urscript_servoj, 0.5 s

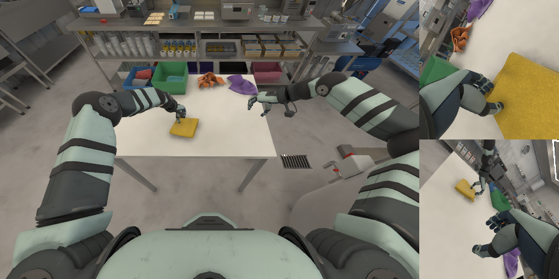R joints 105 53 76 85 42 -26 -102, 579 -209 964, 9 15 -98, 52 84 18, 50, tips 13 8 104, 18 70 105, 3 71 105, -11 71 102. L joints 106 12 29 61 18 -19 -41, 658 158 825, -13 5 -99, -92 36 14, 36, tips 13 -15 104, 18 -63 105, 3 -63 105, -11 -65 102. Torso joints 690. Base. Head 0 56. Camera 126 -1 1411, 56 0 -83, 0 -100 0
servoj([1.8405, 0.9228, 1.3254, 1.4818, 0.7406, -0.4576, -1.7831]) # right
rq_move(96) # right
set_thumb([0.013, 0.008, 0.104]) # right
set_index([0.018, 0.070, 0.105]) # right
set_middle([0.003, 0.071, 0.105]) # right
set_ring([-0.011, 0.071, 0.102]) # right
servoj([1.8447, 0.2041, 0.5091, 1.0648, 0.3063, -0.3247, -0.7117]) # left
rq_move(142) # left
set_thumb([0.013, -0.015, 0.104]) # left
set_index([0.018, -0.063, 0.105]) # left
set_middle([0.003, -0.063, 0.105]) # left
set_ring([-0.011, -0.065, 0.102]) # left
set_torso([0.690])
set_base([0.000, 0.000, 0.0000])
set_head([0.0000, 0.9778])

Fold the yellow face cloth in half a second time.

set_thumb([0.013, 0.007, 0.104]) # right
set_index([0.017, 0.071, 0.105]) # right
set_middle([0.004, 0.071, 0.105]) # right
set_ring([-0.010, 0.071, 0.102]) # right
servoj([1.8140, 0.1604, 0.4988, 0.9663, 0.3351, -0.4184, -0.7036]) # left
rq_move(176) # left
set_thumb([0.013, -0.021, 0.104]) # left
set_index([0.018, -0.057, 0.105]) # left
set_middle([0.003, -0.058, 0.105]) # left
set_ring([-0.011, -0.059, 0.102]) # left
set_base([0.000, 0.000, 0.0001])
